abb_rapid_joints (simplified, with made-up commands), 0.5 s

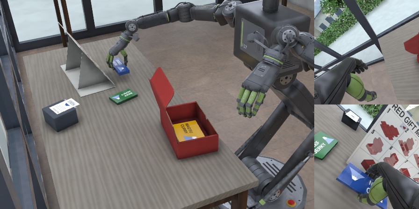R joints 58 71 -63 60 95 -47 -20, 529 -576 69, -1 0 -100, 100 4 -1, 54, tips 15 10 124, 21 80 125, 4 80 125, -13 80 122, -27 76 109. L joints 69 88 -34 120 80 -95 44, 385 419 337, 1 0 -100, -96 -29 -1, 70, tips 15 -4 125, 21 -89 126, 4 -90 126, -12 -89 121, -27 -92 108. Torso joints 389. Base. Camera 977 1218 975, -29 -79 -54, -92 38 -7
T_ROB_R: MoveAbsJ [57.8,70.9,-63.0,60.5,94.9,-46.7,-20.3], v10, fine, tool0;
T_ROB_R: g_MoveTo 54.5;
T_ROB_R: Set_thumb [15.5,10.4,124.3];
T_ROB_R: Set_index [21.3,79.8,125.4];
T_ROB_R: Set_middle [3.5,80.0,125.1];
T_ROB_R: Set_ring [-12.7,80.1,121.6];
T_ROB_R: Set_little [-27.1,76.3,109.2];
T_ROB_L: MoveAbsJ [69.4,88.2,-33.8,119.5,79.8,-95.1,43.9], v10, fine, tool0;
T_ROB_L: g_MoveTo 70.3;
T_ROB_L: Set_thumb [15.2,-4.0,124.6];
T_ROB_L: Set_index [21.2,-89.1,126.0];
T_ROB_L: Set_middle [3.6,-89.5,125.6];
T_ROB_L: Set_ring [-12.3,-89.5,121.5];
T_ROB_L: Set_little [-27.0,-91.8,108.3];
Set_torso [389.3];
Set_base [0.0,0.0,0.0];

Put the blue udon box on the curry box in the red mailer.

T_ROB_R: MoveAbsJ [58.7,81.2,-64.2,96.0,73.9,-50.1,18.7], v300, fine, tool0;
T_ROB_R: g_MoveTo 39.8;
T_ROB_R: Set_thumb [15.5,28.7,122.3];
T_ROB_R: Set_index [21.1,69.5,124.3];
T_ROB_R: Set_middle [3.7,73.7,124.0];
T_ROB_R: Set_ring [-12.6,78.4,121.4];
T_ROB_R: Set_little [-27.2,76.1,109.2];
T_ROB_L: g_MoveTo 70.4;
T_ROB_L: Set_thumb [15.3,-3.9,124.5];
T_ROB_L: Set_index [21.2,-89.8,125.8];
T_ROB_L: Set_middle [3.6,-89.7,125.6];
T_ROB_L: Set_ring [-12.2,-89.7,121.7];
T_ROB_L: Set_little [-27.0,-91.8,108.4];
